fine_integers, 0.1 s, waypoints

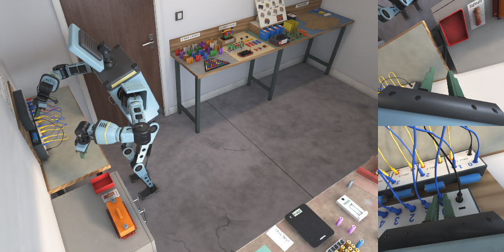R 585 -133 244, 57 0 -82, 0 100 0, 11. L 413 375 230, 20 -16 -97, 61 80 -1, 30. Base. Camera 435 1616 1432, -37 -63 -68, -85 52 -2
58500,-13318,24418,52,25319,7,1135,41327,37505,23044,9224,27404,-1317,2968,0,0,0

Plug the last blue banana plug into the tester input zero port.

59083,-13322,24418,-91,25363,-55,19,41341,37566,23076,9192,27428,-1323,2968,25,1,4
